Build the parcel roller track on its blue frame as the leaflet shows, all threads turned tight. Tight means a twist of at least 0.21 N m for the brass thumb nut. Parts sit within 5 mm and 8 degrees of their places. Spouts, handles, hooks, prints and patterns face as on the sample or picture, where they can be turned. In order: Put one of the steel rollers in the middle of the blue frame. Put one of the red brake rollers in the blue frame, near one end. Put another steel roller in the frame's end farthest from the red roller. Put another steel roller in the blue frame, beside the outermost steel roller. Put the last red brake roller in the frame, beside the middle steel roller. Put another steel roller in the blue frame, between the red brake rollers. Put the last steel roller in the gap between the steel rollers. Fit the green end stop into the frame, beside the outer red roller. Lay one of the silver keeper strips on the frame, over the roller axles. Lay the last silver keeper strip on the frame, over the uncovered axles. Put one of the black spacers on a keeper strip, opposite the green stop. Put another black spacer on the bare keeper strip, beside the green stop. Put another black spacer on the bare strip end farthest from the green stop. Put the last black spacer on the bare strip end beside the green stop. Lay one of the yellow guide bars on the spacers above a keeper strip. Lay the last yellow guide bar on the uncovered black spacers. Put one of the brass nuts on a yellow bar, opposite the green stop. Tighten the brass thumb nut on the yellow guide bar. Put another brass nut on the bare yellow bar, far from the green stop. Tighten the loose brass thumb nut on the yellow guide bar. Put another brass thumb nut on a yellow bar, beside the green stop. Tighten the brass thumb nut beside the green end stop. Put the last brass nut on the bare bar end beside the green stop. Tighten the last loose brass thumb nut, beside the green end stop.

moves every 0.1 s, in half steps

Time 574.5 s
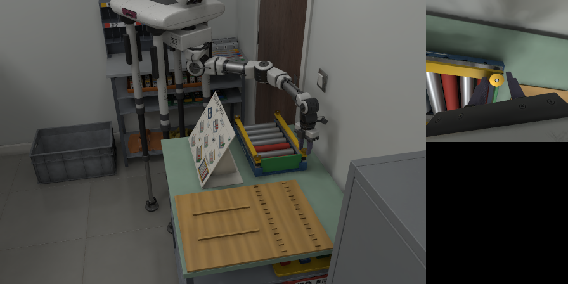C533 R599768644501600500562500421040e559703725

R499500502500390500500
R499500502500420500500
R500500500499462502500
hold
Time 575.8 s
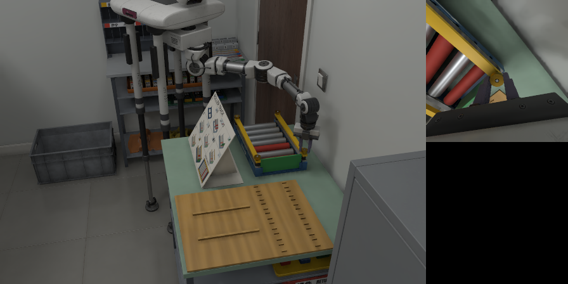C533 R600768644501600500591499459027e559703726

R498500499500602500500
R498500499500610500500
R498500499500612500500e500502500
R498500499500612500500
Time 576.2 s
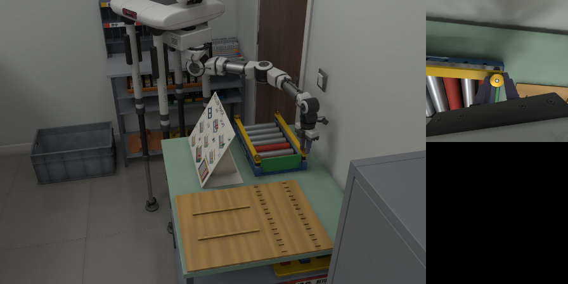C533 R600768644501600500539500408027e559703726

R498500499500612500500
R498500499500612500500e499500502
R498500499500612500500
R498500499500610500500
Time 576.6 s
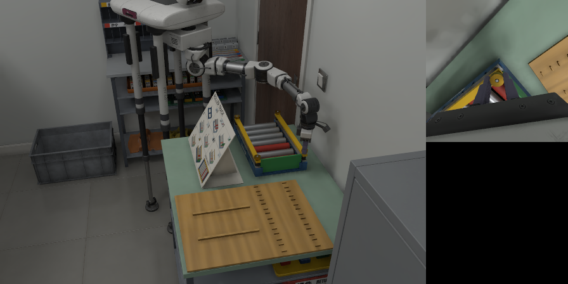C533 R600768644501600501462501408027e559704725

R497500498500610500500e500504500
R497500498500610500500
R497500498500612500500
R497500498500612500500e499500502
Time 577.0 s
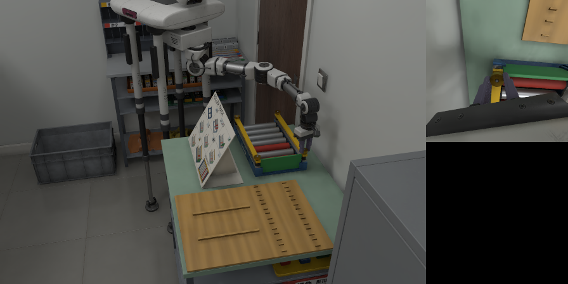C533 R600768644501600501408501462027e559705725

R496500500500610500500
R496500500500608500500
R496500500500580500500
R496500500500538500500
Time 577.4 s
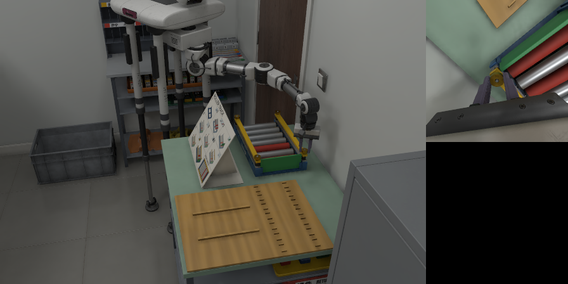C533 R600768644501600501405500531027e559705726

hold
hold
R500500500
hold
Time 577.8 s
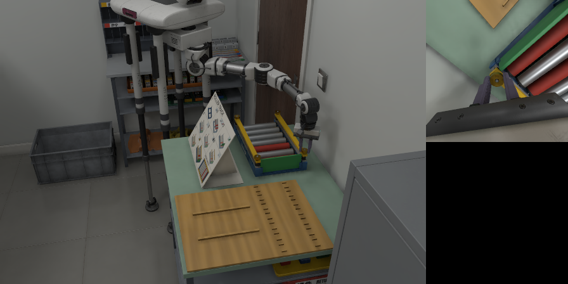C533 R600768644501600501406500535027e559706725

hold
hold
R500500500500500500500
hold
hold
hold
R500500500500500500513
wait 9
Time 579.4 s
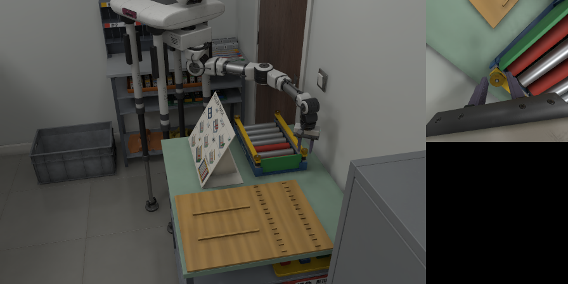C533 R600768644501600501406500535040e559706725

R500500500500496500500
R500500500500464500500
R498500499500424500500
R498500499500398500500
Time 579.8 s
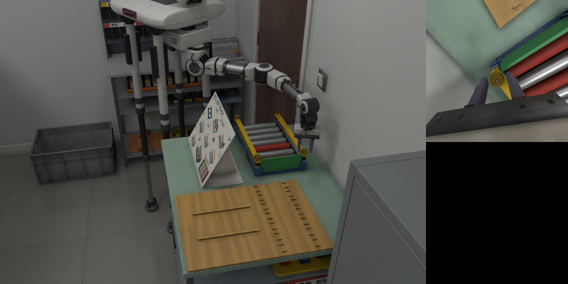C533 R600768644501600501401501510040e559706725

R498500499500390500500
R500500500500390500500
R500500500500390500500
R500500500499390502500
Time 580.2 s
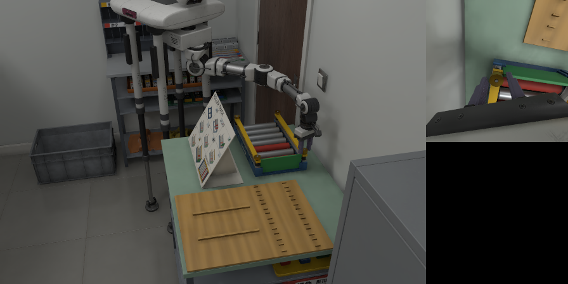C533 R599768644501600501422501437040e559707725

R502502501500390500500
R502500501500390500500
R500500500500390500500
R500500500500390500500
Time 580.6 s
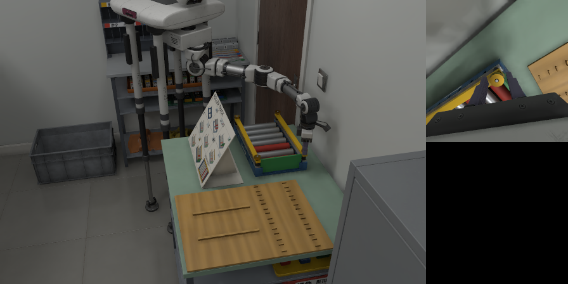C533 R599768644500600500480500402040e559709726

R500500500500390500500
R499500502500390500500
R499500502500390500500
R500500500500390500500
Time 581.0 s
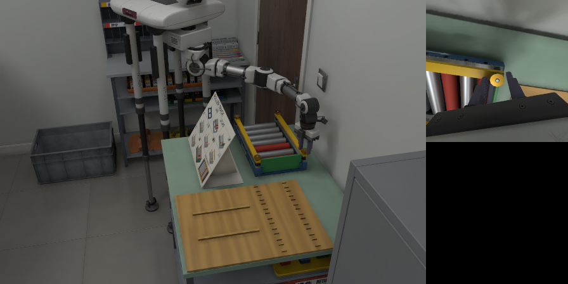C533 R599768644501600500563500422040e559711726

R500500500500392500500
R500500500500424500500
R500500500500466500500
Re502446504
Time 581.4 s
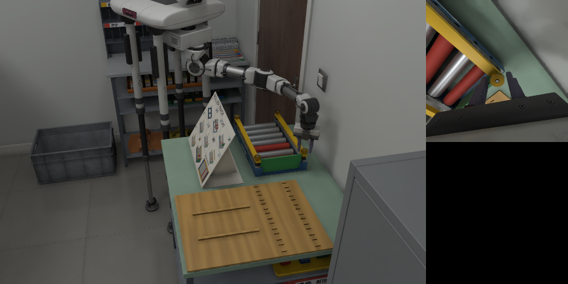C533 R599768644501600501594500465040e559712726

R500500500500500500477
hold
hold
hold
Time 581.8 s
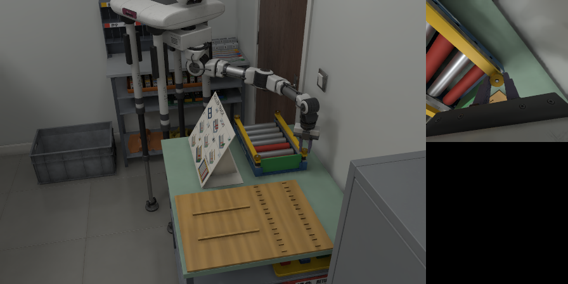C533 R600768644501600500594500465027e559712726

hold
hold
R498500499500504500490
R498500499500536500500
R498500499500578500500
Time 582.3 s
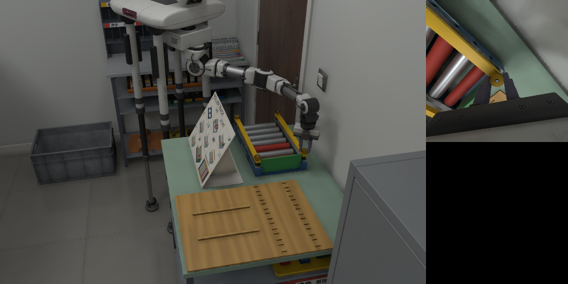C533 R600768644501600501593499463027e559712726

R498500499500602500500e503450502
R498500499500610500500
R499500502500610500500
R498500499500610500500
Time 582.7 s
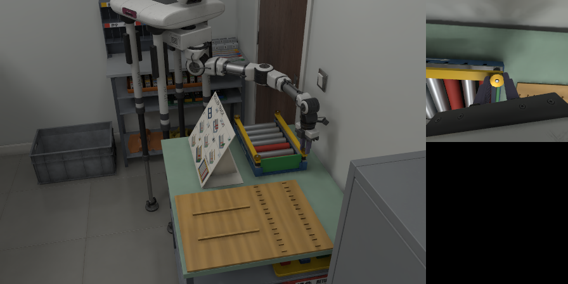C533 R600768644501600500537500407027e560707726

R497500501500610500500
R497500501500612500500
R497500501500612500500
R497500501500610500500
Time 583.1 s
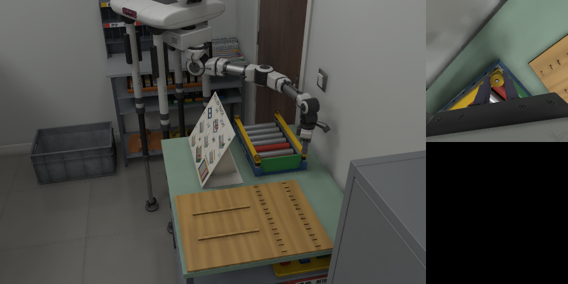C533 R600768644501600500460501408027e559708726

R497500501500610500500
R497500501500610500500
R497500501500610500500
R497500501500612500500
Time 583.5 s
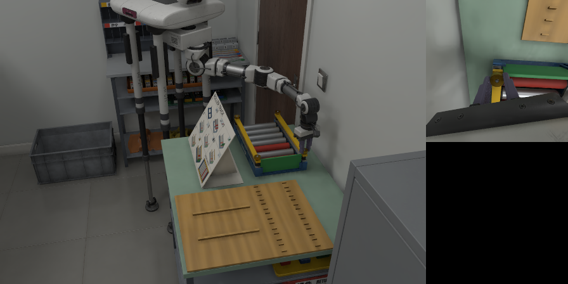C533 R600768644500600500407501463027e559710726

R497500501500612500500
R497500501500608500500
R497500501500574500500
R497500501500534500500
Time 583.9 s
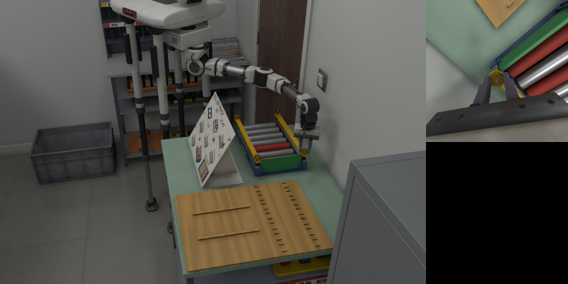C533 R599768644500600501405500531027e559710725

Re503464502
hold
hold
hold
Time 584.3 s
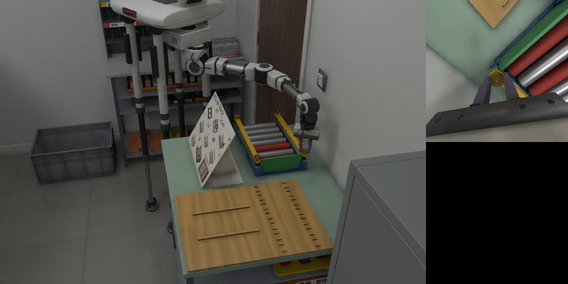C533 R600768644500600500406500535027e559706726

R500500500500500500500
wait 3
R500500500500500500513
hold
hold
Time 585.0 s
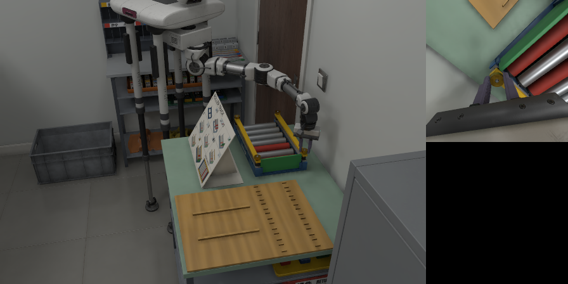C533 R600768644500600500407500536027e559706725

hold
hold
R500500500500470500500
R499500502500428500500
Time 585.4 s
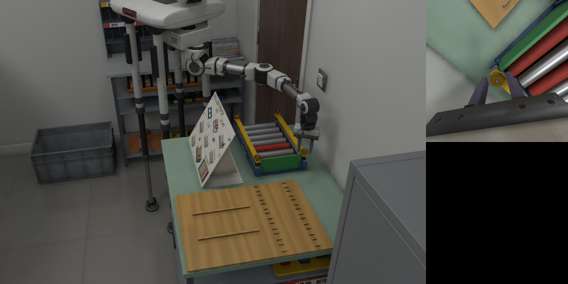C533 R599768644500600500404500529040e559706725

R499500502500400500500
R500500500500392500500e502496501
R498500499500390500500
R500500500500390500500
